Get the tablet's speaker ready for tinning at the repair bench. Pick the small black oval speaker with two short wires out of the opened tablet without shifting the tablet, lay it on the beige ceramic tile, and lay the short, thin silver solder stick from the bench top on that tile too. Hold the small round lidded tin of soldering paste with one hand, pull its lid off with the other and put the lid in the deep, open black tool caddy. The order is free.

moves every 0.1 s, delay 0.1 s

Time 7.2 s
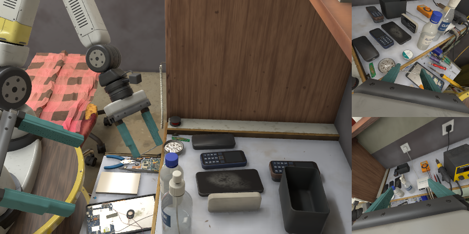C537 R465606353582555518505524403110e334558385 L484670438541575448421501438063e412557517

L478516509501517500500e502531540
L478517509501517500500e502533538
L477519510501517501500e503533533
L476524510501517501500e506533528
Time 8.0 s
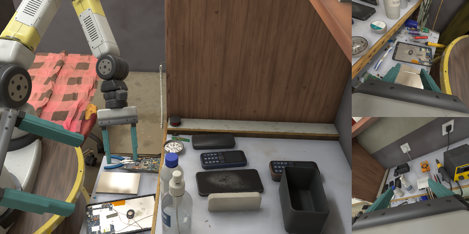C537 R465606353582555518505523403110e334558385 L464691447509576436401500486063e416585546

L486532506501508500500
L492525503501504500500
L496517501501502500500
L498510501
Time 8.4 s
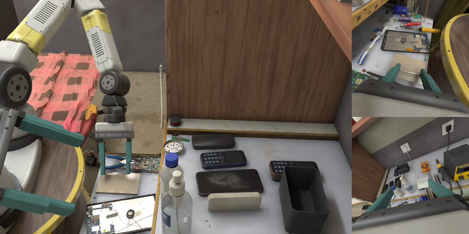C537 R465606353582555517505523403110e334558385 L458705449502576435400501498063e422597550

L499505501500500500509
hold
hold
hold
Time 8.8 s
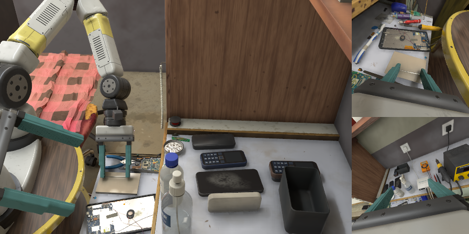C537 R465606353582555517505523403110e334558385 L458707450501576435400500499064e423599551

hold
hold
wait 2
L499500500
L500496499
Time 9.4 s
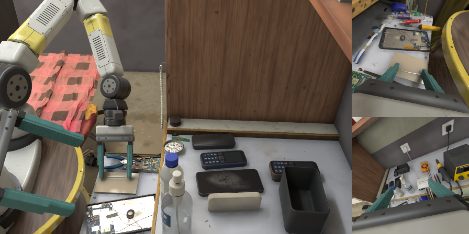C537 R465606353582555517505523403110e334558385 L458708450501576435400500499072e423599551

L502491493
L504488487501501500465
L509489477
L514492467500502500500e532494477
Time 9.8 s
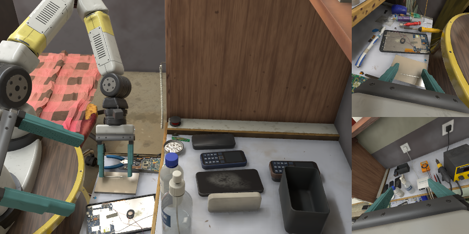C537 R465606353582555517505523403110e334558385 L459705447500576436400500500072e425595548

L517496458500503499500e541497470
L518498454500502499500
L516499457500502500500
L514500464500502500500
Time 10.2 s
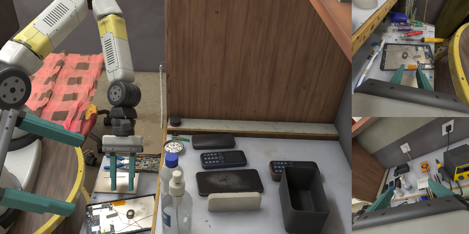C537 R465606353582555517505523403110e334558385 L466703430498577436400500503037e442593534

L510500476
L505499486499501499500
L502499494
L501499497500500500500
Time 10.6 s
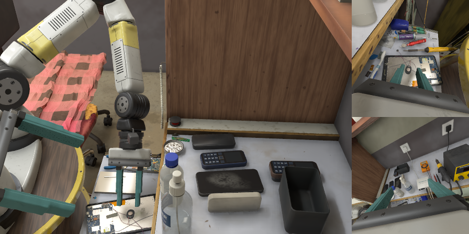C537 R465606352582555517505523403110e334558385 L471703418497576436400500506037e451593524

hold
hold
hold
L499502498500500500491
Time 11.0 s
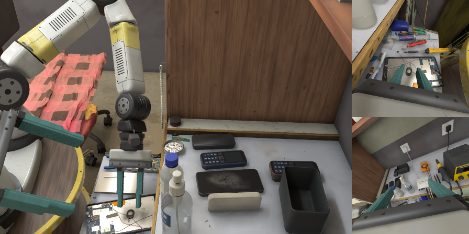C537 R465606352582555517505523403110e334558385 L472703417496576436400500506037e452593523

L499504495
L500507494
L501509493
L500509493
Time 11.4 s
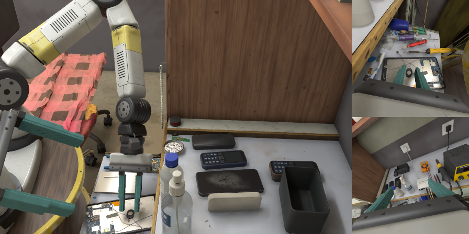C537 R465606353582555517505523403110e334558385 L472705415496576436400500506028e454594521

L499507495
L499505498
L499503499
hold
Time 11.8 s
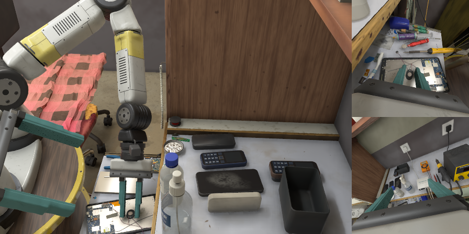C537 R465606353582555517505523403110e334558385 L472708413496576436400500506029e457595518

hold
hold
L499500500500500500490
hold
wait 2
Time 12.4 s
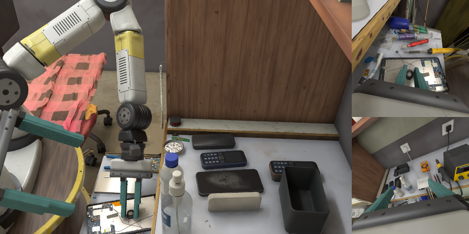C537 R465606352582555517505523403110e334558385 L472708413496576435400500506021e457595518

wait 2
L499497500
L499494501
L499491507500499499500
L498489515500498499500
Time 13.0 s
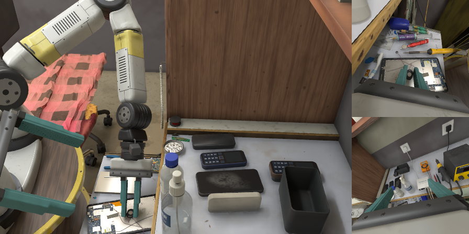C537 R465606352582555517505523403110e334558385 L472707413496576436400500506021e457595518

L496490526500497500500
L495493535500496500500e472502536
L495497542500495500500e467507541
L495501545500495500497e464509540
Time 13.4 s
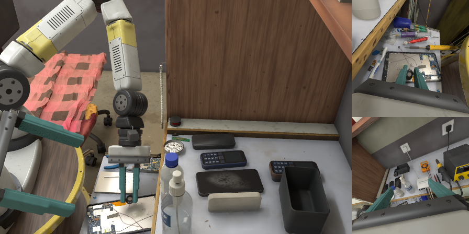C537 R465606352582555518505524403110e334558385 L471703424500577436400501501021e447592529

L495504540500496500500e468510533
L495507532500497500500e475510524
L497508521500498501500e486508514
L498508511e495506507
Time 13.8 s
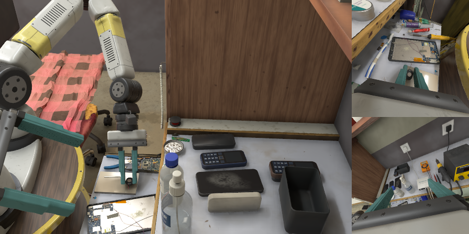C537 R465606353582555518505523403110e334558385 L469705442504576436400501495022e433596544

L499506504e501504502
L499504501500500499512e502502500
Le503501499
hold
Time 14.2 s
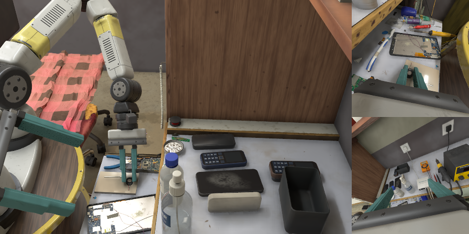C537 R465606353582555517505523403110e334558385 L469707445504576435400501494018e431598546

hold
hold
hold
hold
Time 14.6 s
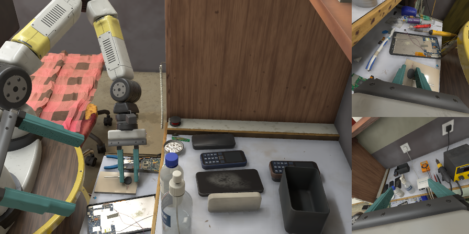C537 R465606353582555517505523403110e334558385 L469707445504576435400501494030e431598546

R499502501500498499460 L499498499501499500512
R499505503500495499460 L499494499
R500509505500492498460 L500487497500498500500
R500513508500488496460 L502479495500496500500
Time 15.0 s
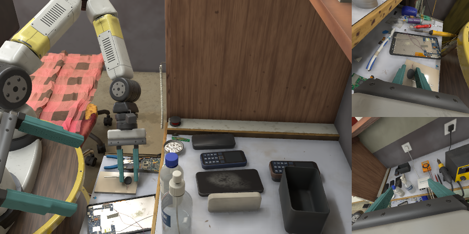C537 R465607353581554520509523403106e334558383 L469706445505577436400500493030e431596545

R500516510499485496478 L505470491501492500500
R500518511499483496500 L508464488502489500500
R501519511500482495500 L511460485502486501500
R500519511500482495500e509512455 L514458483501483501500
